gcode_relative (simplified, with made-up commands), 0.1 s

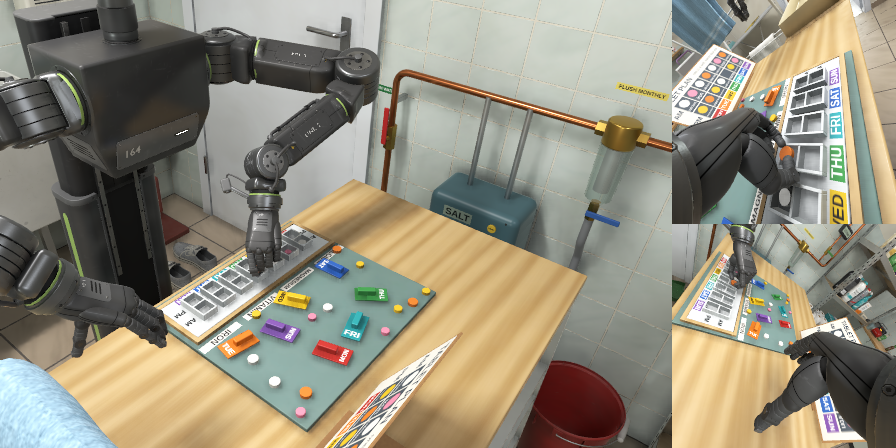R 466 -344 160, 0 0 -100, 50 87 0, 81, tips 13 -10 103, 18 89 104, 3 90 105, -11 90 102, -24 88 86. L 392 -14 34, 0 0 -100, -61 79 0, 7, tips 15 -25 90, 15 -52 92, 6 -36 58, -8 -35 51, -18 -34 46. Base. Camera 967 -589 699, -47 68 -57, 80 60 5

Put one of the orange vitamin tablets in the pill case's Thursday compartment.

T2 G91 G1 X-0.1 Y-0.1 Z-1.5 A0.0 B0.0 C0.0 S3.1
